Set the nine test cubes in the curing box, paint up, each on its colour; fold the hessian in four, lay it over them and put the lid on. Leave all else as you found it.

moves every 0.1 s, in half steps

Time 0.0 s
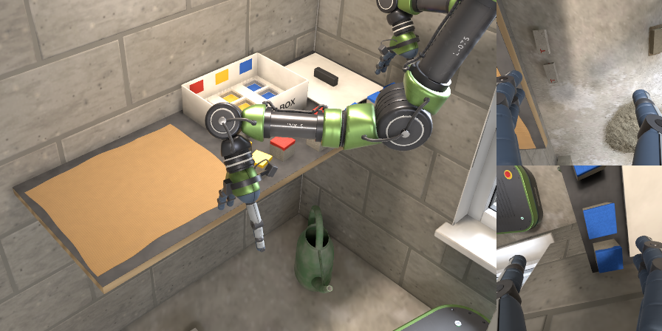C539 R614726631500600500449500586126t500425646i512574647m488574647e659640586 L501726480500600500551500414126t500575645i512426647m488426647e577660485

R503498499t500501500i500499500m500499500 L503498499t500499500i500501500m500501500
R503500499503500503500t500509500i500491500m500491500 L511494512501496509500t500491500i500509500m500509500
R503500499508502509500t500512500i500488500m500488500 L521490530505488523500t500488500i500512500m500512500
R505500491518504517500t500511500i500489500m500489500 L539486560511480542500t500489500i500511500m500511500
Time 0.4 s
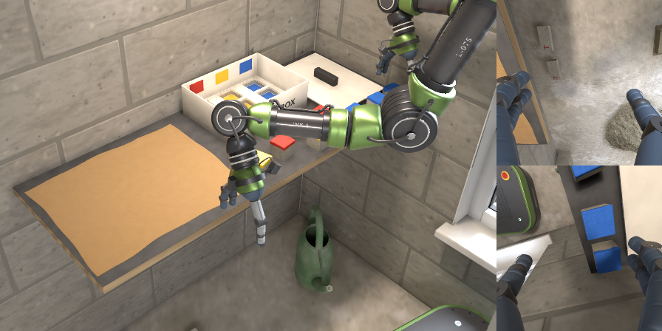C539 R613726631498600502449497586111t500435646i512563647m488563647e661642585 L502725483493600501554505416112t500565646i512436647m488436647e581661485

R512494483525508525500t500510499i500490499m500490499 L552480583519472555500t500489500i500511500m500511500
R516490472531512534500t500511500i500489500m500489500 L563474602528468556500t500489500i500511500m500511500
R519486462531518538500t500511500i500489500m500489500 L566470611537464546500t500489500i500511500m500511500
R520482454528526537500t500512500i500488500m500488500 L566470615544466532500t500489500i500511500m500511500
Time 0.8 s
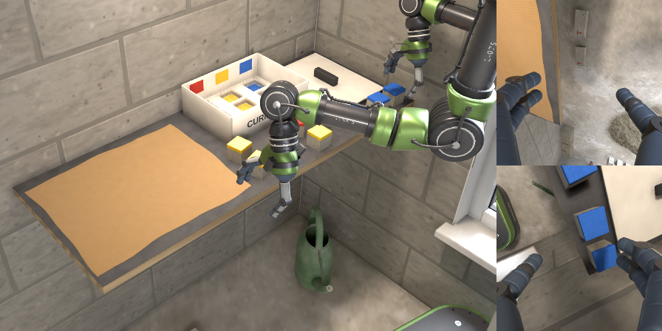C539 R615724627480596520459473587086t500448646i512551647m488551647e675655569 L512721501462592512563535431087t500553646i512449647m488449647e603665483

R521478450520534534500t500511500i500489500m500489500 L566472617549466517500t500489500i500511500m500511500
R526474450508542526500t500504500i500497500m500497500 L566474617549468504500t500497500i500503500m500503500
R533472448498548518500t500516498i500488499m500488499 L568474616548468495500t500485498i500512499m500512499
R536468449490554511500t500504500i500497500m500497500 L576472612546468488500t500499500i500501500m500501500
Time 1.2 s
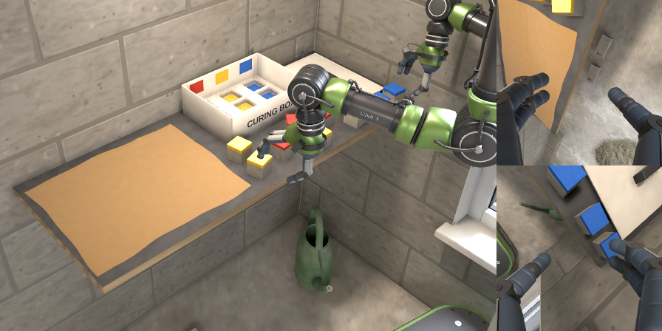C539 R619720618473591531487464592062t500461645i512540647m488540647e688662554 L523716521454584528573553457065t500541645i512459647m488459647e614665479

R541468453487556508500t500516498i500487499m500487499 L581472610544466481500t500486498i500512499m500512499
R544466458484556503500t500496500i500502500m500502500 L587470605540464476500t500503500i500499500m500499500
R547468461485556499500t500495500 L590470602534462469500
R548466465485556495500 L593472599525460464500
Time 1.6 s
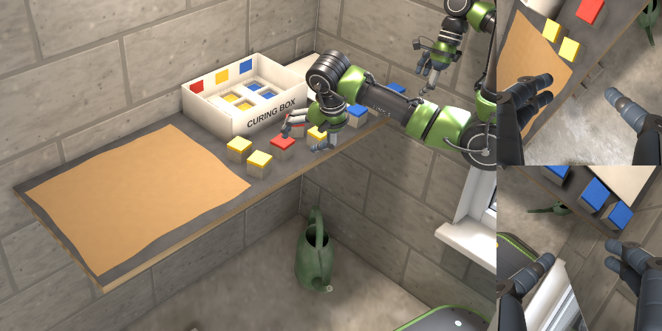C539 R627714611482593531519472594061t500460645i512539646m488539646e696664546 L538711539459583536586549487063t500541645i512460646m488460646e618664476

R549468468487558494500 L596472596515458461500
R549466472489558494500 L599472593505454460500
R551468473491558495500 L605472590496452461500
R553466476495558496500 L610472586490450467500
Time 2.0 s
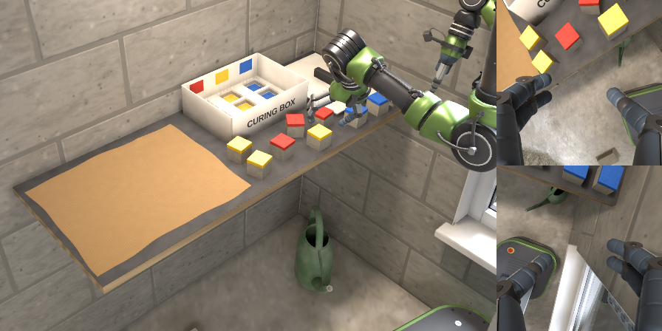C539 R636709606496596529550477584065t500458645i512541646m488541646e701665540 L555707555469591528595528513066t500542645i512459646m488459646e615664475

R555466474499558497500 L616472582486450474500
R555466476502558501500 L620472575485450482500
R556466477504558501500 L622474569489448490500
R553468480506556502500 L624476565492448497500
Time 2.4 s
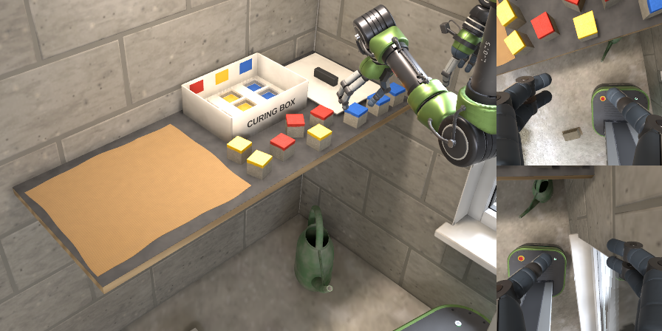C539 R645703603506596529575476562065t500458645i512541646m488541646e707664533 L575702567472595511589522540066t500542645i512459646m488459646e610665477

R549470481506552500500 L625476561495448503500
R537476483506542500500 L613478553499454504500
R527482488504530499500 L590482541501464504500
R517490493 L557490526501476503500
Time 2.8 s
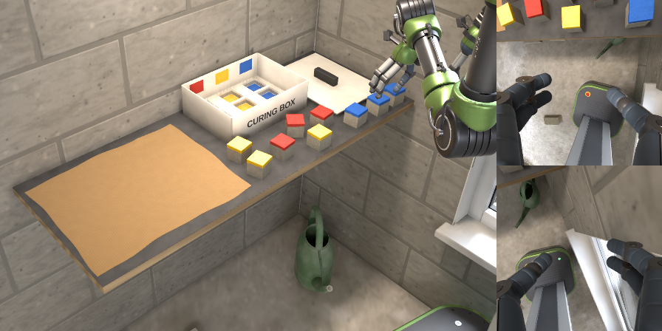C539 R652699600513595529588475541065t500458645i512541646m488541646e712663526 L593699576467594501575526561066t500542645i512459646m488459646e607665481

R508494496502508501500 L530494512
hold
hold
hold
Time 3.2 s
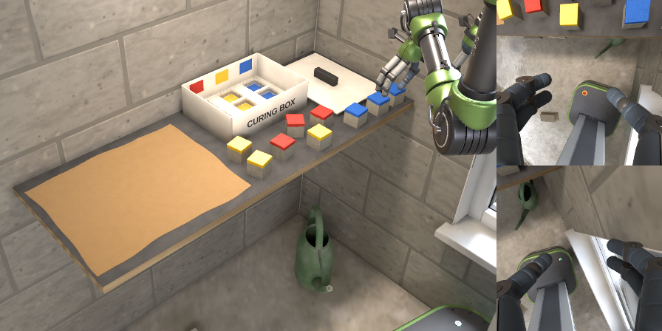C539 R652699600513595530589475539065t500458645i512541646m488541646e713663526 L595699577467594500573525563066t500542645i512459646m488459646e607665483

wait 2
R503500497
L499498497
R501498496 L499498496
R501498496
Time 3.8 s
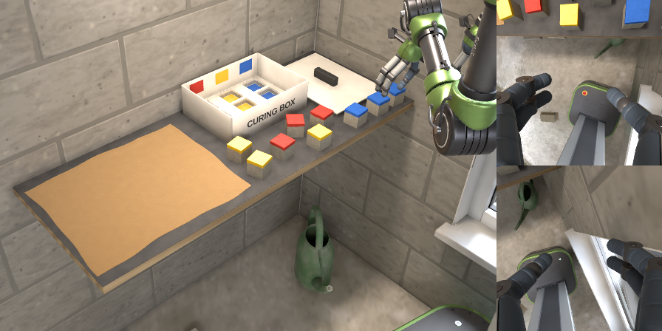C539 R652699600513595530589475539065t500458645i512541646m488541646e713663525 L595699577467594500573525563066t500542645i512459646m488459646e607665483

hold
hold
hold
B503502502
B512508507
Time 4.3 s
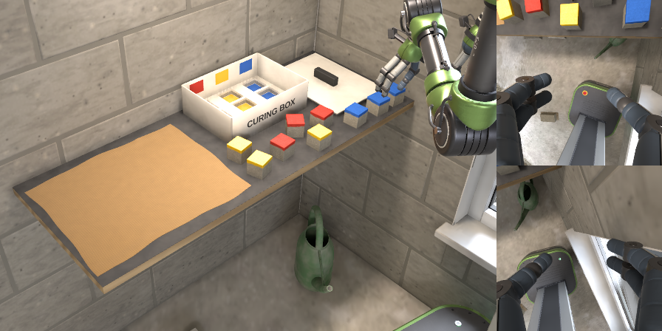C539 R652699600513595530588475539065t500458645i512541646m488541646e713663525 L595699576467594500573525563066t500542645i512459646m488459646e607665483

B523516515
B534524522
B543530527
R486502504499500497500 B549535530
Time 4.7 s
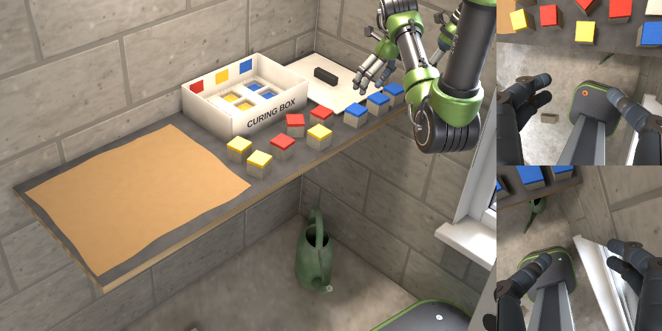C539 R632699605511594531586475544065t500458645i512541646m488541646e696663535 L577698578467594498569526567066t500542645i512459646m488459646e594665485

B551537533
B551537533
B548534531
B542530527
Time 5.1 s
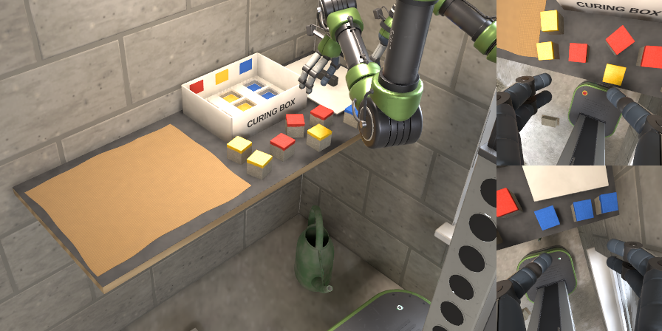C539 R596699612509595531581475552065t500458645i512541646m488541646e668663547 L543699580468595495563525574066t500542645i512459646m488459646e570665489

B534524523
B524517516
B513509508
hold
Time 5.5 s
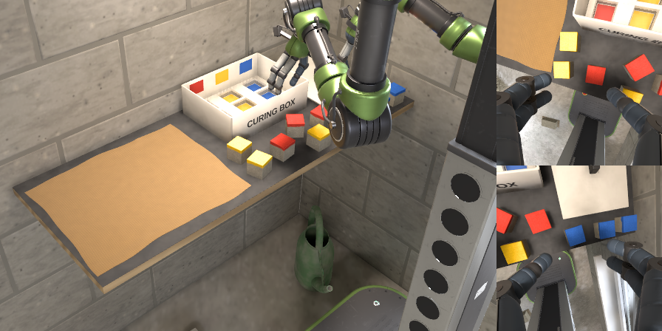C539 R577699614508595532579474556065t500458645i512541646m488541646e653663553 L526699579468595494559525577066t500542645i512459646m488459646e558665489

hold
hold
hold
hold
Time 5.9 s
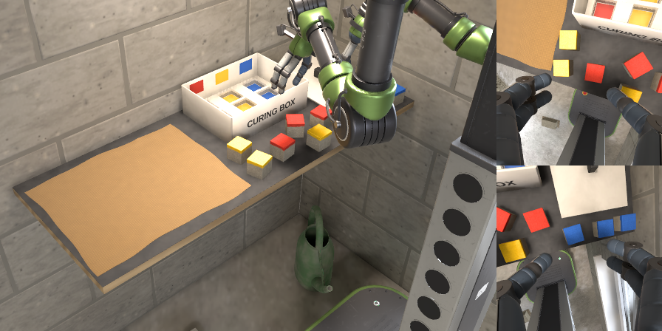C539 R580699613507595532579475556065t500458645i512541646m488541646e653663553 L529698579468594494559526577066t500542645i512459646m488459646e559665489

hold
hold
hold
hold
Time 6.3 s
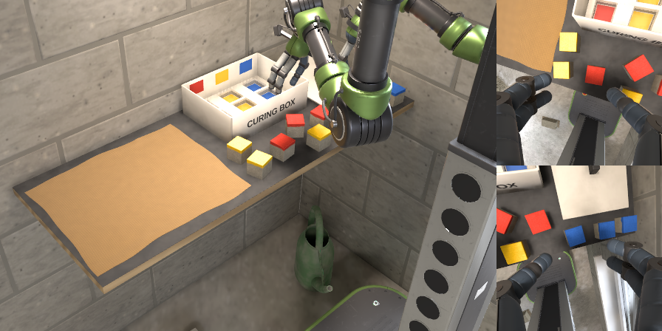C539 R578699614508595532579475556065t500458645i512541646m488541646e653663553 L527699579468595493559525577066t500542645i512459646m488459646e558665490

L505498497
hold
hold
hold
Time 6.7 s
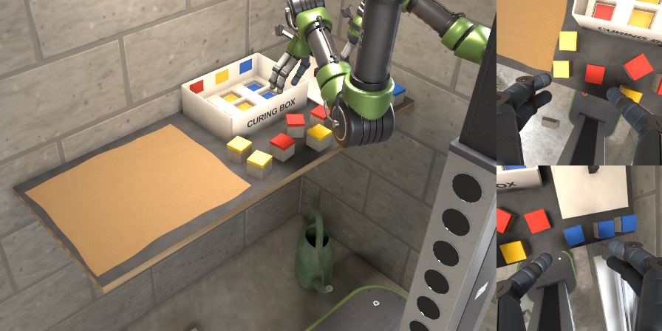C539 R579699614508595532579475556065t500458645i512541646m488541646e653663553 L528699579468594494559525576066t500542645i512459646m488459646e558665490

R501508498e500508500 L501508498e500508500
R501520498e500522500 L501520496e500522500
R503538497e500538500 L503538497e501538498
R503552497e503548499 L501552496e501548498
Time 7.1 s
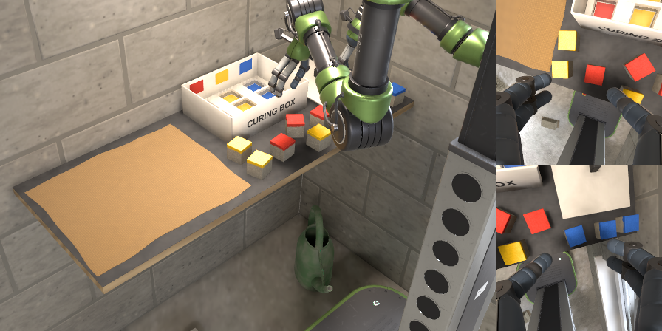C539 R579702614508595532579475556065t500458645i512541646m488541646e653666553 L528702579468594494559525577066t500542645i512459646m488459646e558668489

R501562498e503552499 L501562498e501552498
R501560498e501552498 L501560498e501552498
R501554498e500552500 L501554498e500552500
R501550498e500552500 L501550498e500552500
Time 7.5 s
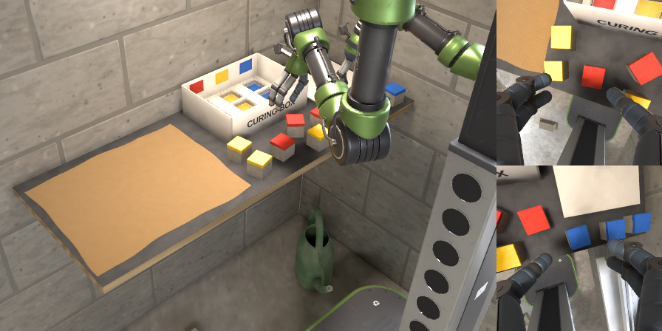C539 R579713614508595532579475556065t500458645i512541646m488541646e653675553 L528712579468594494559525577066t500542645i512459646m488459646e558677489

R501552498e500552500 L501552498e500552500
R501550498e500552500 L503550499e500552500
R503550499e500552500 L503550499e500552500
R501548498e500552500 L503548499e499552502
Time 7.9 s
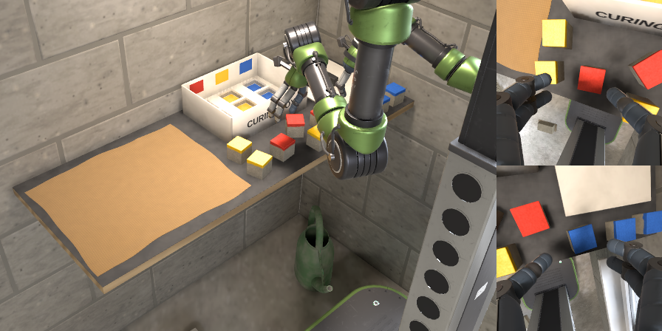C539 R579722614508595532579475556065t500458645i512541646m488541646e653684553 L528721579468594494559525577066t500542645i512459646m488459646e558686489

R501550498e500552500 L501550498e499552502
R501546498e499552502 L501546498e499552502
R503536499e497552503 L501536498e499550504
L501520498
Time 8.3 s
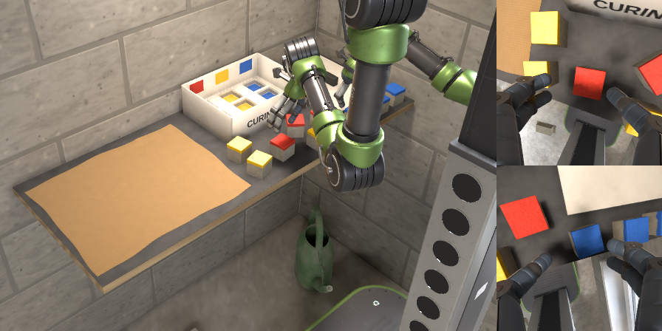C539 R579730614508595532579475556065t500458645i512541646m488541646e653693553 L528729579468594493559525576066t500542645i512459646m488459646e558695489

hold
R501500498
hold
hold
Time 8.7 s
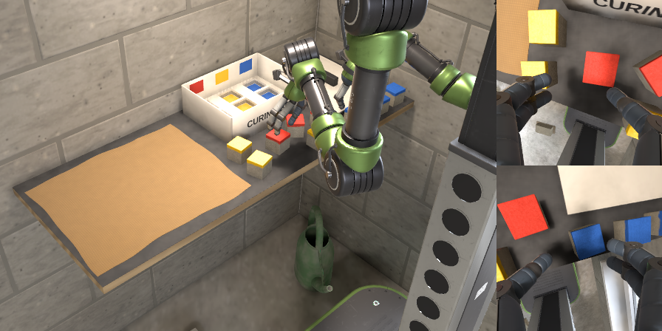C539 R579730614508595532579475556065t500458645i512541646m488541646e653695553 L528730579468594494559525577066t500542645i512459646m488459646e558696489

hold
R505502504502496501500t500499500i500501500m500501500 L497498509504500493500t500495500i500504500m500504500
R512504508502492501500 L490498524507500485500t500491500i500506500m500506500
R521510518503488503500 L481498542513500475500t500497500i500503500m500503500
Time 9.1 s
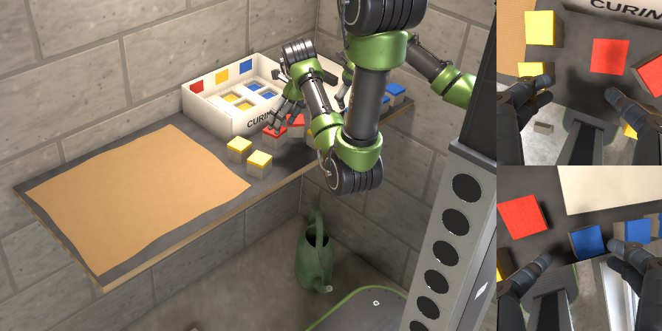C539 R579731614507594532578475558066t500458645i512541646m488541646e653695552 L527730581471596495560522577059t500538645i512462647m488462647e558696491

R528514524503484503500 L476500553517500470500t500490499i500508499m500508499
R528514524503484503500 L476506553519498468500t500501500i500500501m500500501
R523512520504484501500 L479518544515498474500i500499500m500499500
R513508511 L489544526510498482500
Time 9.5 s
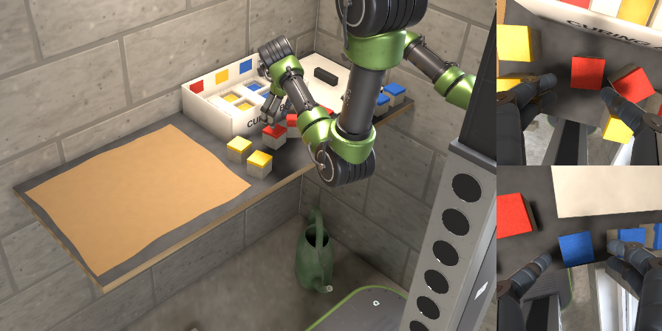C539 R584733619502594534573475564066t500458645i512541646m488541646e653694550 L523732590488599504562504579053t500535645i512465647m488465647e555696498

L496564513t500496501i500505500m500505500
L499572502t500495500i500505500m500505500
R503498499 L501564498t500495500i500505500m500505500
L501542496t500495500i500505500m500505500
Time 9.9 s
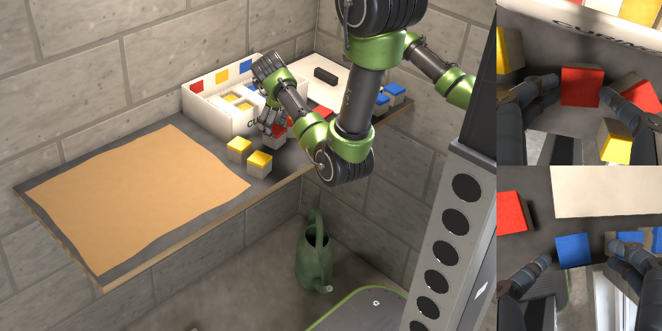C539 R584734619501594535571475565066t500458645i512541646m488541646e653694549 L523742592492599507562500579048t500533645i512468647m488468647e554696498

Lt500495499i500503499m500502499
Lt500492498i500505499m500505499
Lt500491498i500506499m500506499
L496498492t500491498i500507499m500507499
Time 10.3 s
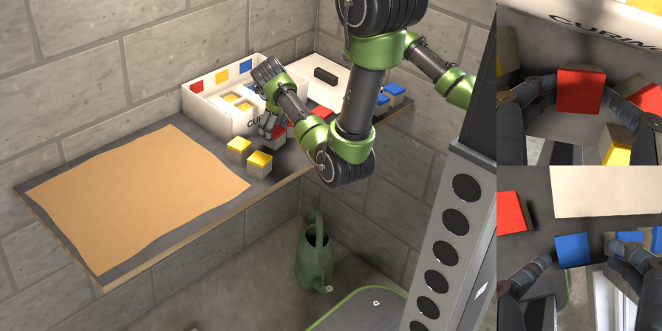C539 R584734619501594535571474565066t500458645i512541646m488541646e653694549 L523745592492599507562500579046t500532645i512469646m488469646e555696497

L493496489t500490498m500508499
L491498484t500489498i500508499
L491502484t500491498i500506499m500506499
Lt500497500i500502500m500502500
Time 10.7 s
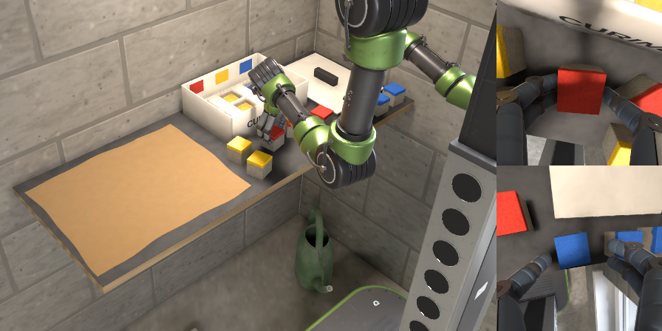C539 R584734619501594535571475565066t500458645i512541646m488541646e653694549 L521745590492599507562500579046t500532645i512470647m488470646e555696496

L496502492t500501500i500499500m500499500
Lt500502500i500497500m500497500
Lt500503500i500496500m500496500
Lt500504500i500495500m500495500
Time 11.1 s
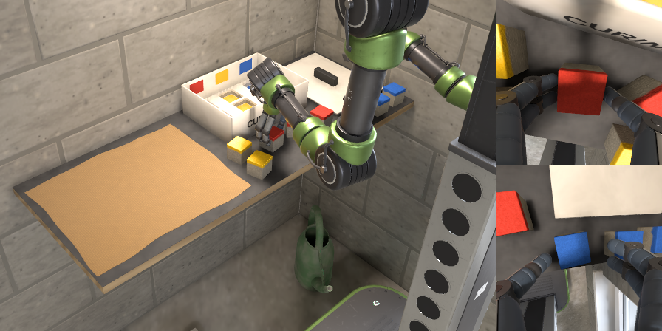C539 R584734619501594535571474565066t500458645i512541646m488541646e653694549 L521745589492599506562500579052t500535645i512467647m488467647e555696496

Lt500505500i500495500m500495500
L501498498t500503500i500496500
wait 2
Lm500499500
hold
L500500500499500502500
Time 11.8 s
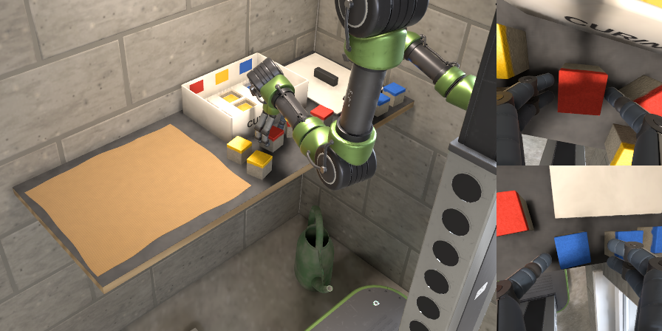C539 R584734619501594535571474565066t500458645i512541646m488541646e653694549 L521745589492599506562500579059t500539645i512463647m488462646e555696496

L502500501489500509500
L504502501477498518500
L505504504469496523500
L505504504468496525500
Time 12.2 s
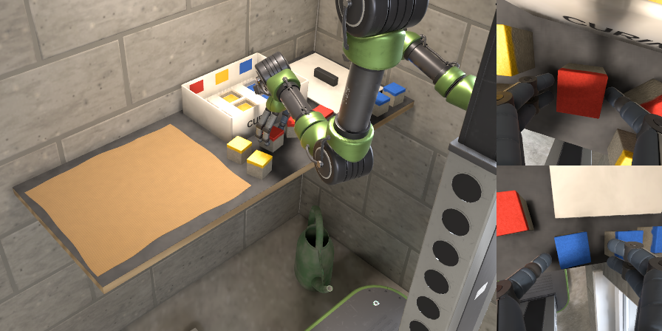C539 R584734619502594535571474565066t500458645i512541646m488541646e653694549 L521746589482598493560516579060t500539645i512463647m488462646e554696499

L503502503477496518500
L502498501488498511500
hold
Lt500496500i500504500m500504500
